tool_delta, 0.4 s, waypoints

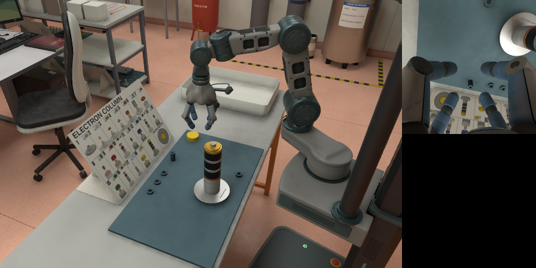R 2 681 1002, 1 100 -1, -80 0 -60, 58, tips 0 -39 157, 38 0 157, 0 39 158, -39 0 157. Camera 890, 0 59 80, 100 0 0

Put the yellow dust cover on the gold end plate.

R391453590500499500499t500500500i500500500m500500500r500500500
